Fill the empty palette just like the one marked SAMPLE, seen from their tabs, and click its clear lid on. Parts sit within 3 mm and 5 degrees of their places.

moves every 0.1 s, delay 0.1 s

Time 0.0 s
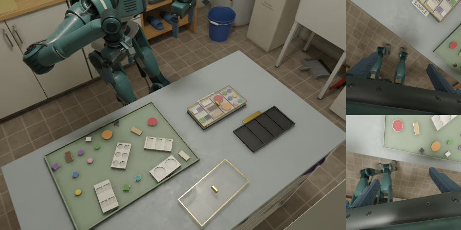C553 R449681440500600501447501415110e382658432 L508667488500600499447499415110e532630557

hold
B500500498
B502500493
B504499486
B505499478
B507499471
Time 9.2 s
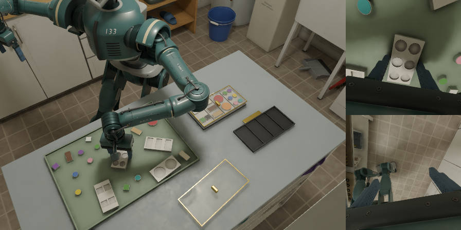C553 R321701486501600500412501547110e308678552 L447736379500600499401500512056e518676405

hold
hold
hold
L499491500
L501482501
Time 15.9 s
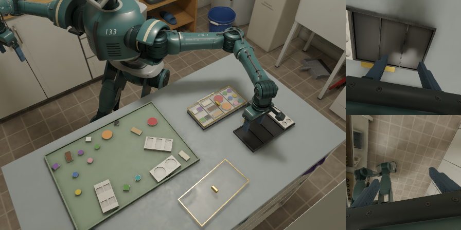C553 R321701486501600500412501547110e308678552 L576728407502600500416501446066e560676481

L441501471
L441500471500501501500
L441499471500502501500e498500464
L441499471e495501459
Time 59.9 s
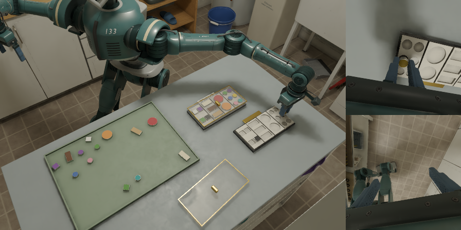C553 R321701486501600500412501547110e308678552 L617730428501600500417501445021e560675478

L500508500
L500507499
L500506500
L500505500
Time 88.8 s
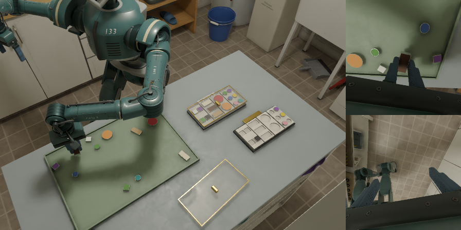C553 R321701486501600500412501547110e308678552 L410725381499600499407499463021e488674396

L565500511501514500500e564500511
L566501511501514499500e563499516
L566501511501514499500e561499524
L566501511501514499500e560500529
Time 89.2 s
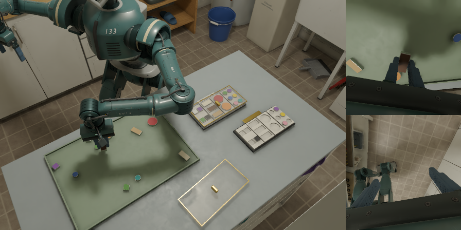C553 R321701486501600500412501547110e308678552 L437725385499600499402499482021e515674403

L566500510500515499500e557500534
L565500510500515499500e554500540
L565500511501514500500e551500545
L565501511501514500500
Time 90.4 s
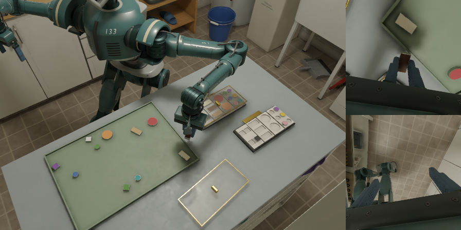C553 R321701486501600500412501547110e308678552 L517725398500600499409500542021e559674461

L564500510500514499500e502500534
L564501510500514499500e500501528
L565501509500515500500e499501522
L565500509500515500500e499500516
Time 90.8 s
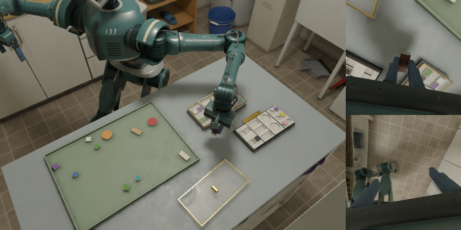C553 R321701486501600500412501547110e308678552 L548725403500600500421500562021e560674478

L564500510499515499500e499499511
L563500509499514499500e500499505
L558502508500513499500e500500499
L549506507500511499500
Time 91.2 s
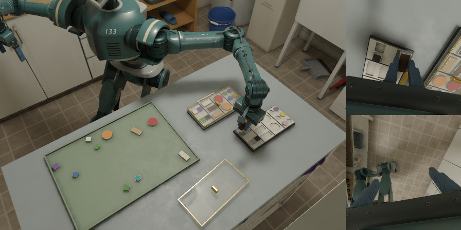C553 R321701486501600500412501547110e308678552 L576725407499600499436500577021e560674481

L535511504500508499500
L523513502500506499500
L511509500
hold
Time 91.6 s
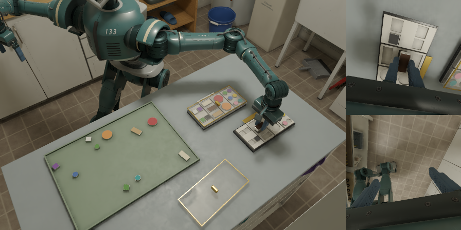C553 R321701486501600500412501547110e308678552 L589729409500600499444500583021e560675479

L500500499
hold
hold
L500504499
L499507499
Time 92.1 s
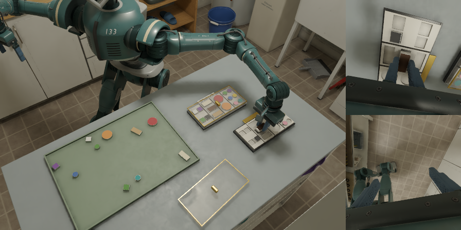C553 R321701486501600500412501547110e308678552 L590730409501600499445501583021e560675479

L499508500
L500506500
L500505500
L500505500
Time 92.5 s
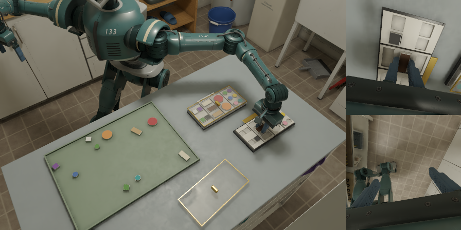C553 R321701486501600500412501547110e308678552 L589733409501600499445501583021e560675479

hold
hold
hold
L500501499500500500514
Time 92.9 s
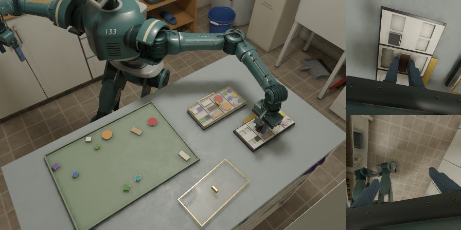C553 R321701486501600500412501547110e308678552 L589734409501600499445501583021e560676479

L500501499500500500504
L501497499
L501490500
L496483500
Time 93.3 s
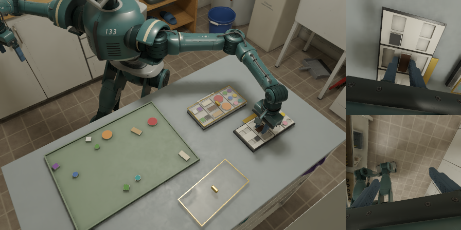C553 R321701486501600500412501547110e308678552 L590732409501600499445501583025e560675479

L487478499
L476481498500500500507
L463490496
L451498494e500502506
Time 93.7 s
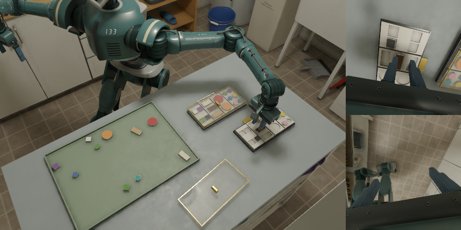C553 R321701486501600500412501547110e308678552 L582725408501600499445501583029e560673480

L442500493e500504502
L436500493e500503497
L434500493e501501491
L434500492e501500485
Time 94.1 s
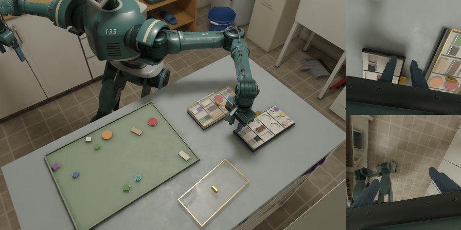C553 R321701486501600500412501547110e308678552 L557725405501600499445501583032e560674482

L434500492e501500478
L434500492e501500472
L434500492e499500465
L435500492e497500458
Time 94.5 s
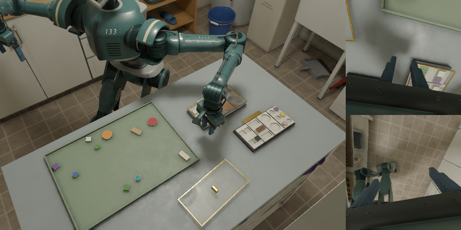C553 R321701486501600500412501547110e308678552 L526725401501600499445501583032e560674469

L435500492e494500453
L434501492
L434501492
L435500493
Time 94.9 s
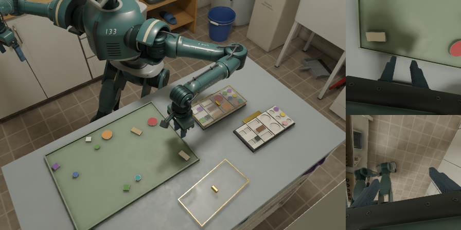C553 R321701486501600500412501547110e308678552 L497725398500600499445501583032e555674447

L435499492500499500500
L435500492
L435500492
Re500499500 L435500492e453499449
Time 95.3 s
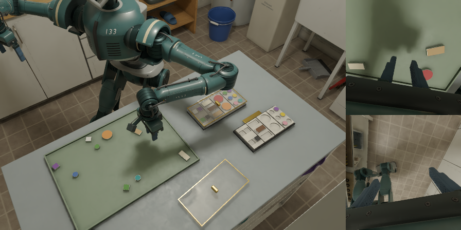C553 R321701486501600500412501547110e308678552 L470725395500600500444501583032e540674422

L435500492e448497455
L435500492e445497460
L435500492
L438501492
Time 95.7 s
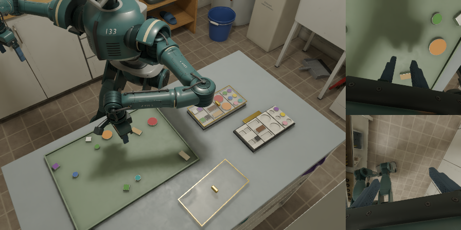C553 R321701486501600500412501547110e308678552 L445725393500600500444500583032e523673407

L446505493
L458509494
L471513496
L483512497
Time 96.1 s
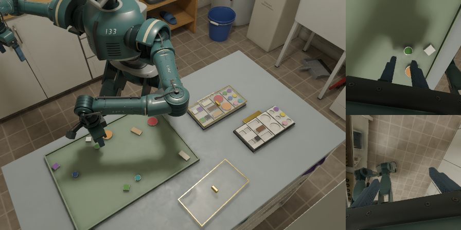C553 R321701486501600500412501547110e308678552 L424728390500600500444500583032e501674398

L493507498
hold
hold
hold
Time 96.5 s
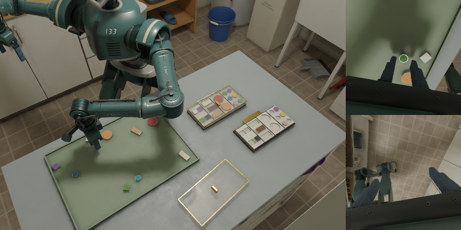C553 R321701486501600500412501547110e308678552 L421730390500600500444500583032e496676397

L500500500
L500504500
L500512500
L500516500
L500513500
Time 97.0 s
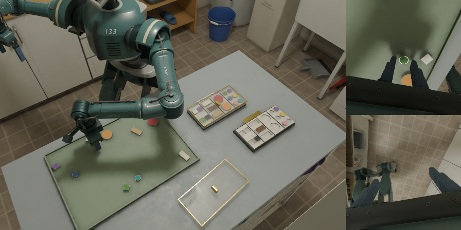C553 R321701486501600500412501547110e308678552 L421734390500600500444500583032e496678397

L500508500
hold
hold
L500500500500500500480
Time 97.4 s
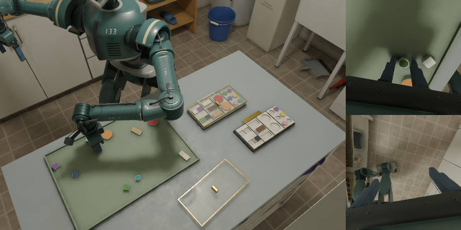C553 R321701486501600500412501547110e308678552 L421736390500600500444500583032e496679397

hold
hold
hold
hold
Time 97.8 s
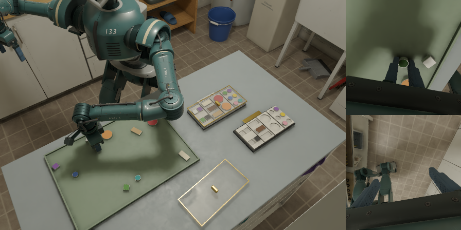C553 R321701486501600500412501547110e308678552 L421736390500600500444500583021e496679397

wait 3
L500493500
L501485500
L507478500e509488501
L516476499e516485502
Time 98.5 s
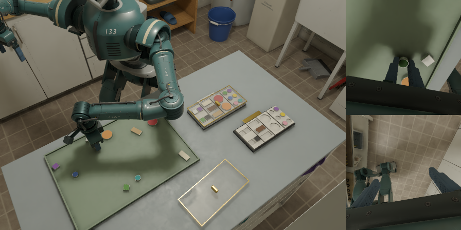C553 R321701486501600500412501547110e308678552 L421732390500600500444500583021e498676397

L530483499
L542493498
L553499499
L561500499
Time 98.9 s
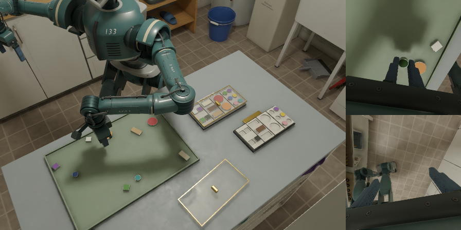C553 R321701486501600500412501547110e308678552 L433726389499600499444500583021e508674400

L566500501
L567500502
L568500504
L568500505
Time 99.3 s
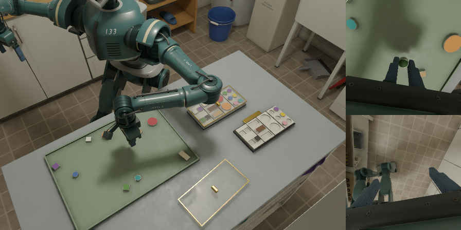C553 R321701486501600500412501547110e308678552 L460726389499600499444500583021e532674414

L569500506
L569500507
L569500510
L569500512e525500557
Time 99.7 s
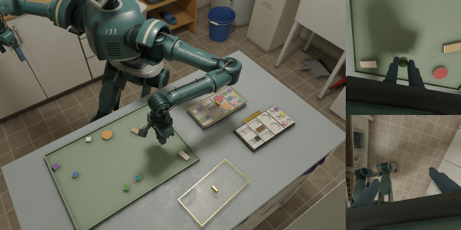C553 R321701486501600500412501547110e308678552 L493726392500600499444500583021e554673443

L570500513e518502557
L570501514501500500500e513502555
L570500516e508500551
L569500518e504500547
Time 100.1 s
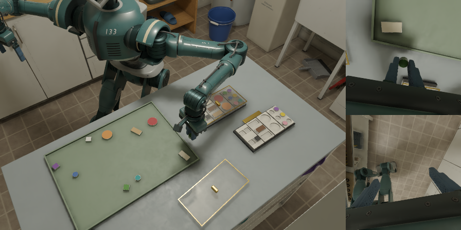C553 R321701486501600500412501547110e308678552 L520726397500600499444500583021e559674461

L569500520e501500543
L569500521e499500537
L568500523e497500532
L567500525e497499527
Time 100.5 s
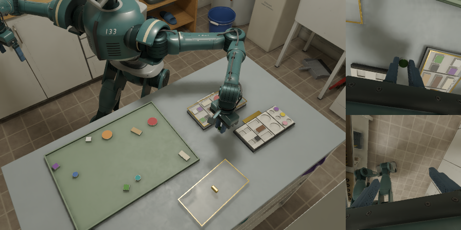C553 R321701486501600500412501547110e308678552 L549726405500600500444500583021e560674480

L565500526e496500521
L565500527
L564501529500501499500
L561500529
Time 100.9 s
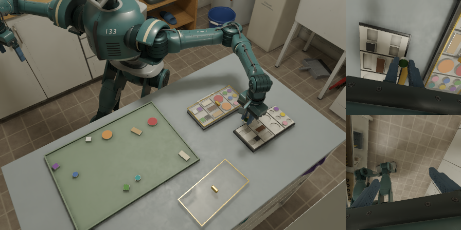C553 R321701486501600500412501547110e308678552 L581726418500600500444500583021e558673491

L554500527
L545501523
L533507517500500499500
L521512511
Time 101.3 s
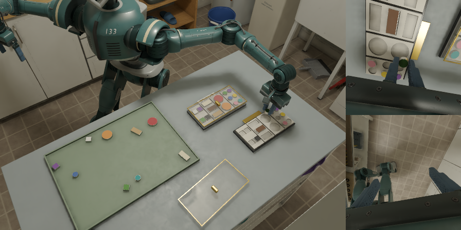C553 R321701486501600500412501547110e308678552 L601727428500600500445500583021e558673491

L510509505
L503503501
hold
hold
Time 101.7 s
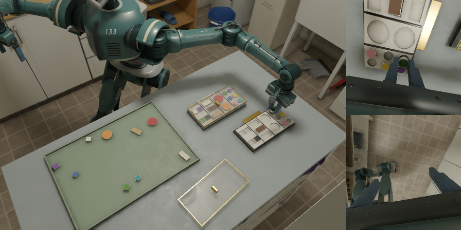C553 R321701486501600500412501547110e308678552 L607730432501600500445501583021e558674490

hold
L500504500
L500507500
L500508500
L500507500
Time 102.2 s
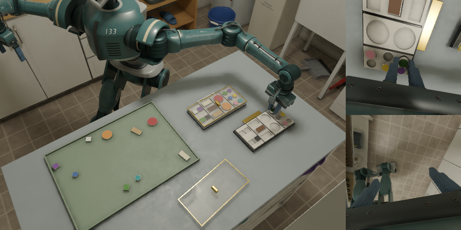C553 R321701486501600500412501547110e308678552 L607732432501600500445501583021e558675490

L500506500
L500505500
hold
hold
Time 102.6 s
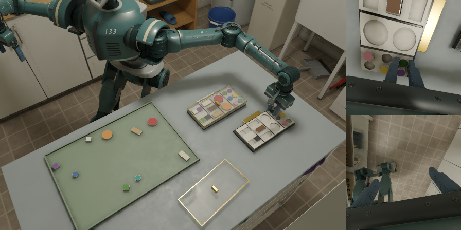C553 R321701486501600500412501547110e308678552 L607734432501600500445501583021e558676490

L501501500500500500515
L501501500500500500504
hold
hold
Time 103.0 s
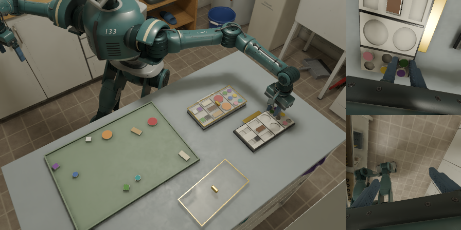C553 R321701486501600500412501547110e308678552 L607734432501600500445501583025e558676490

L500500500
L500494500
L499486499
L492479497
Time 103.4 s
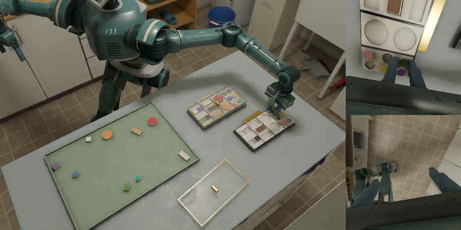C553 R321701486501600500412501547110e308678552 L607731431501600500445501583025e558674490

L483478494500500500507
L471485490
L460494486e498502509
L448500482
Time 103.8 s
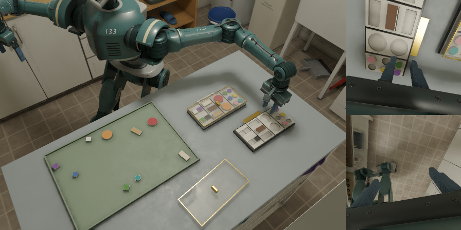C553 R321701486501600500412501547110e308678552 L595725427502600500445501583032e557672494

L441500479
L437500477
L437500477
L437501477e504503484
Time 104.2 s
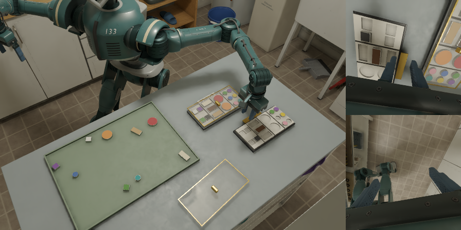C553 R321701486501600500412501547110e308678552 L569725418502600500445501583032e557672493

L437500477
L437500477
L437500477
L437500477e504500460
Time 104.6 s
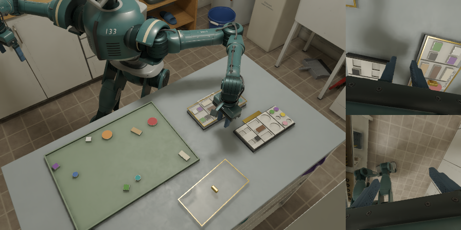C553 R321701486501600500412501547110e308678552 L546725410501600499444501583032e559673486

L438500477e502504454
L438500477
L438500477500500500500
L438500477
